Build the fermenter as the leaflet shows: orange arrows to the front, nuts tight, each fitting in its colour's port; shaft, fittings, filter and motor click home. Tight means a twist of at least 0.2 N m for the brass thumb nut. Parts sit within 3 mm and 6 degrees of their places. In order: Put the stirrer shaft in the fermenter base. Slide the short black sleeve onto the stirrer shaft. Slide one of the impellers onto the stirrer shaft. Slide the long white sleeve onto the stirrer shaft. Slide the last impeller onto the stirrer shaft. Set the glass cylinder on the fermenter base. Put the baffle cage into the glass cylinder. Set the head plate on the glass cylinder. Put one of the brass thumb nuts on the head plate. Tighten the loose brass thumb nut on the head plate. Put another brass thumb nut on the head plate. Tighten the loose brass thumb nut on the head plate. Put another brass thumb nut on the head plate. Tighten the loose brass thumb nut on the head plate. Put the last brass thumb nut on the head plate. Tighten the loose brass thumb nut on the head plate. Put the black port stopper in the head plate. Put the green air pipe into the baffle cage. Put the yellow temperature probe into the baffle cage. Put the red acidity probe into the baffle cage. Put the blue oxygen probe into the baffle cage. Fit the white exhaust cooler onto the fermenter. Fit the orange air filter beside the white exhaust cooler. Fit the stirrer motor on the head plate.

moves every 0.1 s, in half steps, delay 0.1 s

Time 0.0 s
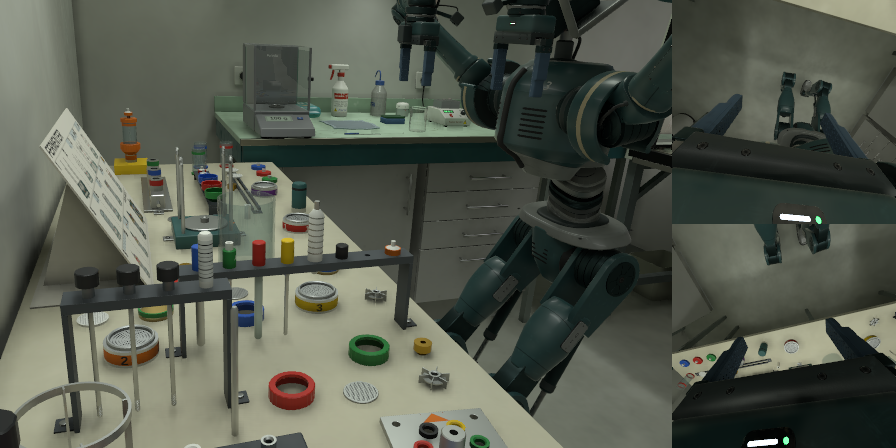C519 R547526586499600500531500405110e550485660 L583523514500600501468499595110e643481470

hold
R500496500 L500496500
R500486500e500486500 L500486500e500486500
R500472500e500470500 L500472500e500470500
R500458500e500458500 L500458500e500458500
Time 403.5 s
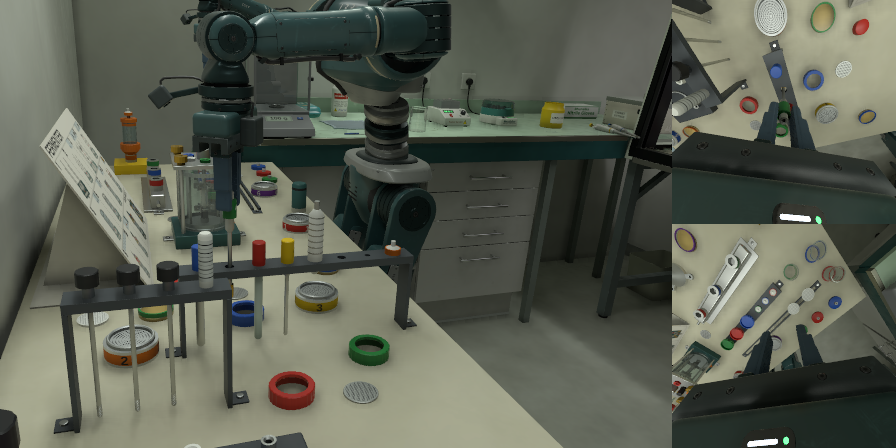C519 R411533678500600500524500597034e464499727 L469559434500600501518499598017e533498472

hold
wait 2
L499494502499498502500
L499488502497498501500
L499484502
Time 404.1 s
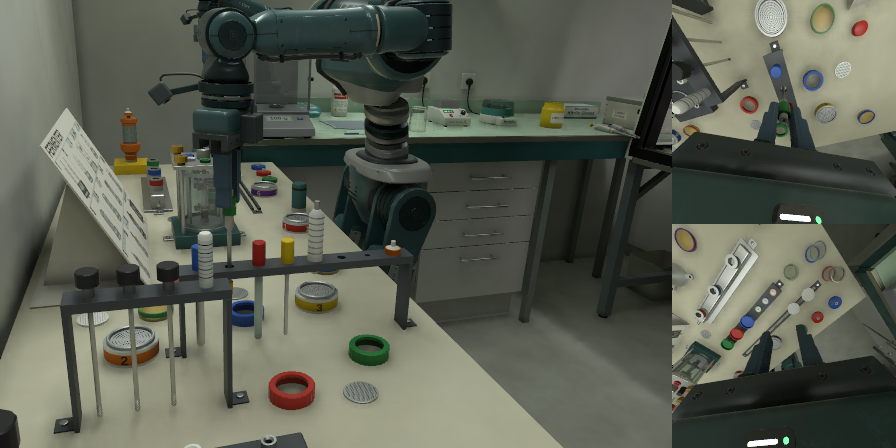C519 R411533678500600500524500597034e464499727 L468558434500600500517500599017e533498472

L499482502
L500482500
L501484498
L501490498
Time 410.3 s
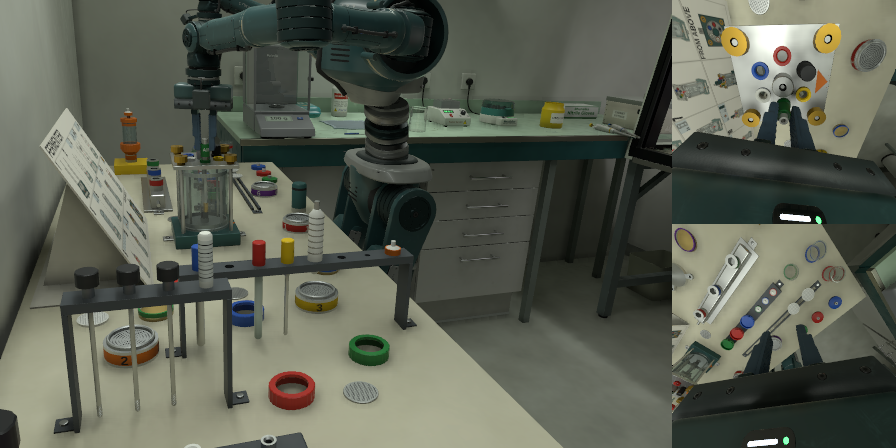C519 R411533678500600500524500597034e464500727 L436562541500600501600500510017e488498488

L500528500
L500532500
L500534500
hold
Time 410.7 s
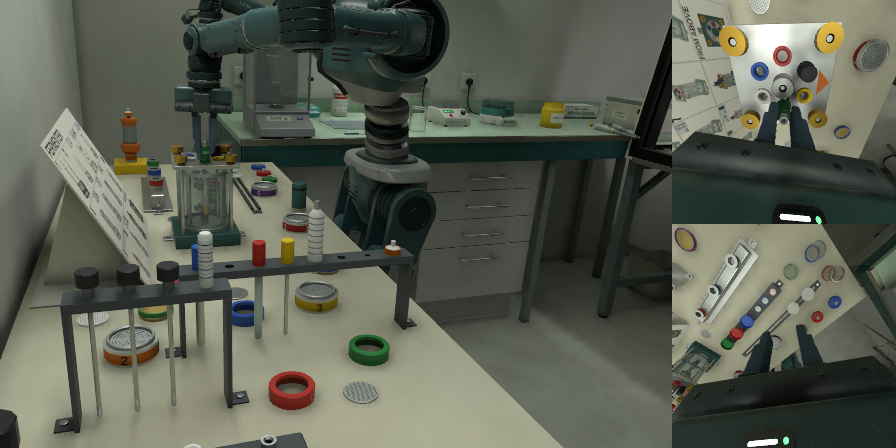C519 R412533678499600500524500597034e464499727 L436564541499600501600501510017e488498488

hold
hold
L502522501
L502512501
L500504500
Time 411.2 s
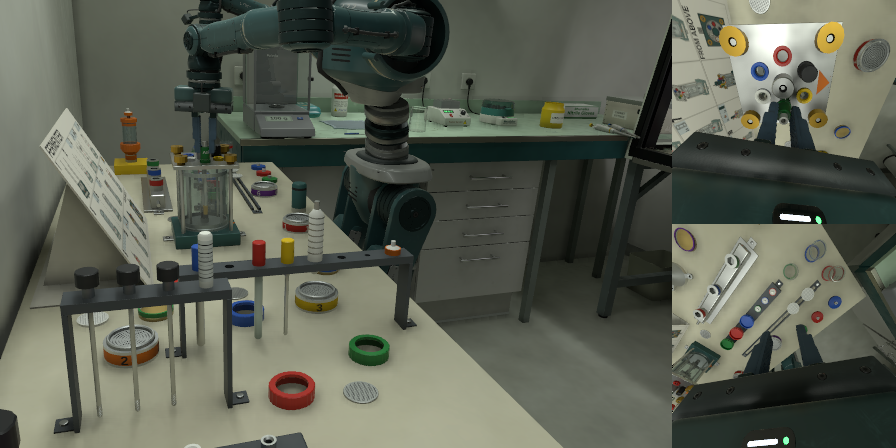C519 R411533678500600500524500597034e464500727 L436564541500600501600500510017e488498488

L500498500
L500496500
hold
hold
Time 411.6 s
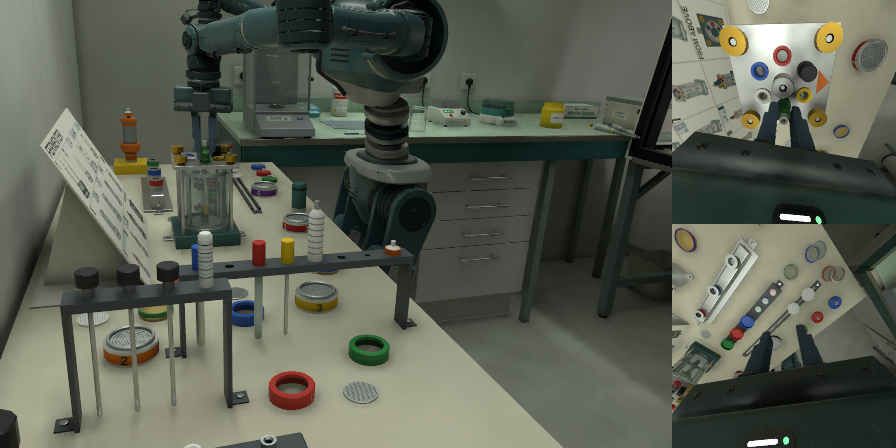C519 R411533678500600500524500597034e464500727 L436563541500600501600499510017e488498488

hold
L500486500
L500476500
L500480500
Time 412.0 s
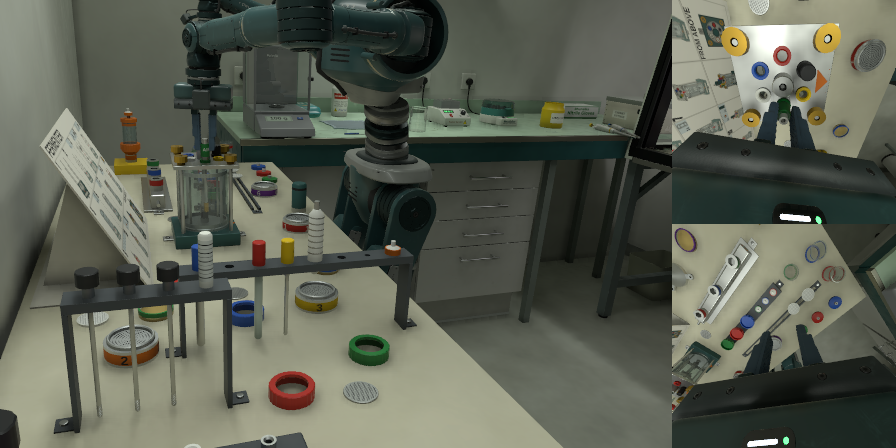C519 R411533678500600500524500597034e464500727 L436561541500600501600500510017e489497488

hold
hold
L500500500
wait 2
L500510500
L500518500
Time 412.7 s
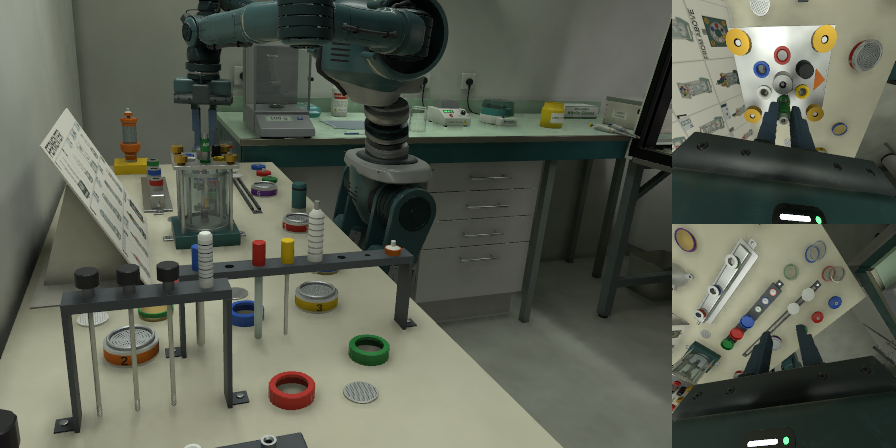C519 R411533678500600500524500597034e464500727 L436560541500600501600500510017e489497488

L500524500
L500522500
L500524500
L502528501
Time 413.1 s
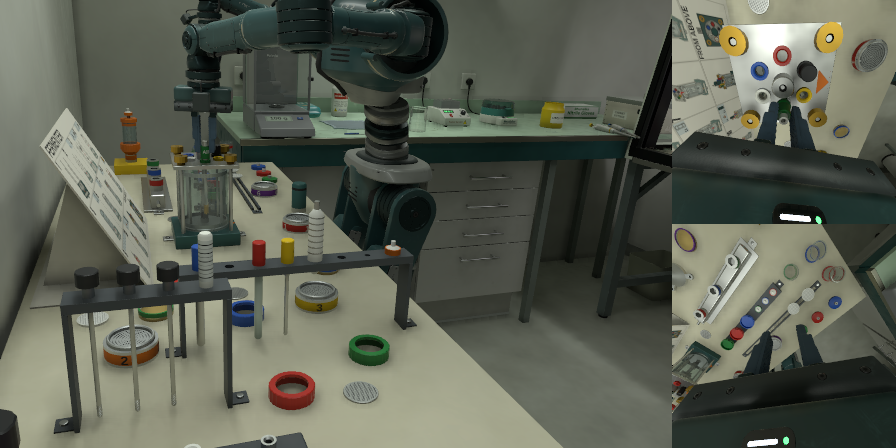C519 R411533678500600500524500597034e464499727 L436564541500600501600500510017e488498488

L502536501
L502544501
L502546501
L501542503502502497500
